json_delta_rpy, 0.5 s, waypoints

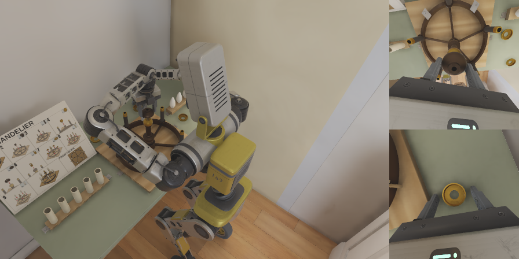R 621 -169 18, 9 47 -88, 98 -17 1, 76. L 370 1 266, 0 0 -100, -34 -94 0, 57. Base. Camera -284 627 1147, 36 -57 -74, -79 -61 8

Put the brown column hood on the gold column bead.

{"right": {"position": {"x": -0.2, "y": -0.2, "z": 0.1}}, "left": {"position": {"x": 0.2, "y": 0.0, "z": -12.0}, "rotation": {"roll": 0.0, "pitch": -0.1, "yaw": 0.0}, "grip": 0.43}, "base": {"forward": 0.1, "left": 0.0, "turn_left": 0.0}}
